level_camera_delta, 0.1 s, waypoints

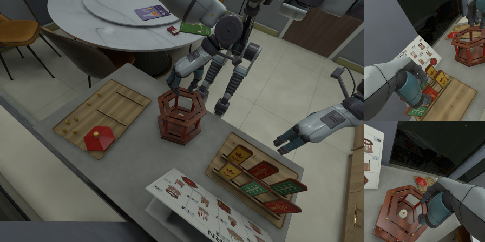R 53 478 450, -4 100 1, -96 -3 -29, 33, tips 22 32 153, 34 85 155, 9 86 155. L 386 450 221, -1 100 0, 86 1 51, 40, tips 22 -28 153, 34 -88 155, 9 -88 154. Base. Camera 704, 8 85 53, 100 -9 0

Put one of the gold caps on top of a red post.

R421508523500491500495t500505499i499496499m500495499 L499500500500499500501t500501500i500500500m500500501 B501501500
